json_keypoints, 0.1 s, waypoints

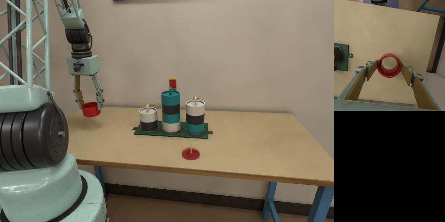R 616 50 912, 1 2 -100, 22 97 2, 88. Base. Camera -392 -301 1289, 92 -3 -39, -5 -100 -3
{"arm": {"points": [615.2, 47.5, 1031.9, 604.4, -2.9, 910.8, 628.6, 102.4, 913.0]}, "base": [0.0, 0.0, 0.000]}

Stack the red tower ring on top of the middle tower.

{"arm": {"points": [603.9, -17.1, 1068.2, 593.0, -65.1, 948.2, 614.7, 30.9, 948.1]}, "base": [-0.1, -0.1, 0.000]}
